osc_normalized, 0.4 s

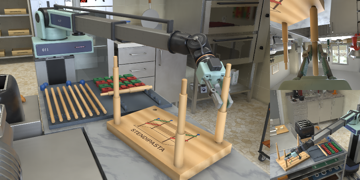R 1199 316 160, 84 -23 -49, 26 96 0, 16. Base. Camera 1680 -160 437, -86 37 -36, 40 92 0

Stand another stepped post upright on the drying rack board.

[-0.003, -0.001, -0.022, 0.000, 0.000, 0.000, 1.00, 0.000, 0.000, 0.000]
